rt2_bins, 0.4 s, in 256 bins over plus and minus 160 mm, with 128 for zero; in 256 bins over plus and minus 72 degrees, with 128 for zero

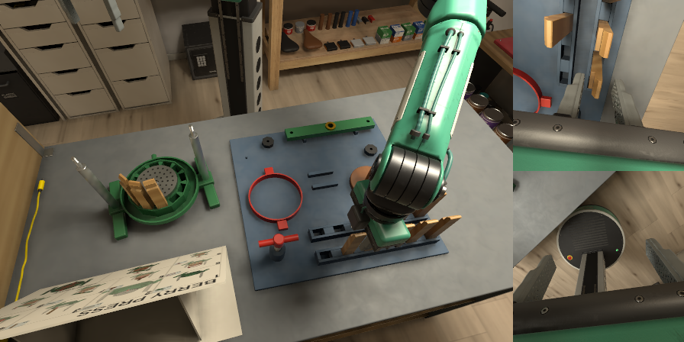R 402 -134 330, 0 0 -100, 0 -100 0, 110. L 653 547 139, -1 0 -100, 88 47 -1, 34. Base. Camera 922 426 684, -53 -18 -83, -30 95 -2

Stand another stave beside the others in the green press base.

0 128 128 128 128 128 128 0 128 128 127 128 128 128 255 128 128 128
